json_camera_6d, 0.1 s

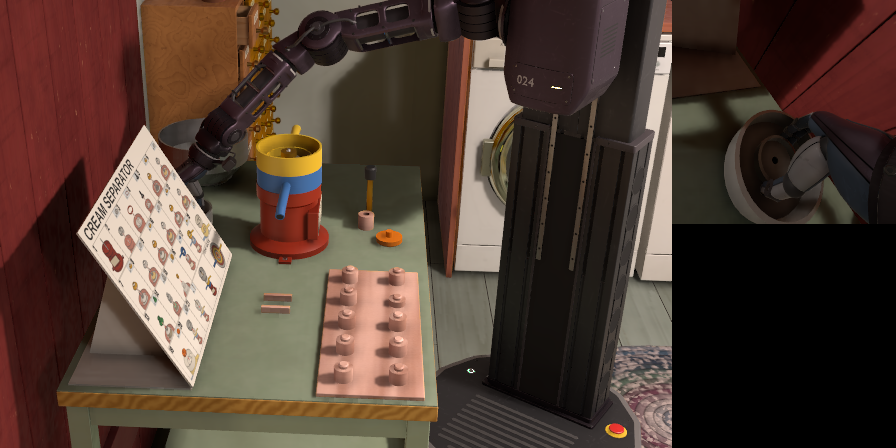R -312 -17 1955, -1 89 45, -95 13 -27, 57, tips 13 4 104, 20 73 105, 5 74 105, -8 34 54, -18 33 49. Base. Camera 892, 2 -89 -45
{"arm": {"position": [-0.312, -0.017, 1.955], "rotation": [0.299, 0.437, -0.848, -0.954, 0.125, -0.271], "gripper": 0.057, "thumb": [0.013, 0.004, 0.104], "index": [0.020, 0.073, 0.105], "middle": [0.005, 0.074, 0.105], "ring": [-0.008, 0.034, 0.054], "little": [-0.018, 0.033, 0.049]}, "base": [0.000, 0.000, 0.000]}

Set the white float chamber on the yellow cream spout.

{"arm": {"position": [-0.312, -0.018, 1.955], "rotation": [0.299, 0.437, -0.849, -0.954, 0.125, -0.271], "gripper": 0.041, "thumb": [0.014, 0.020, 0.103], "index": [0.019, 0.065, 0.105], "middle": [0.005, 0.065, 0.104], "ring": [-0.008, 0.034, 0.052], "little": [-0.017, 0.033, 0.048]}, "base": [0.000, 0.000, 0.000]}
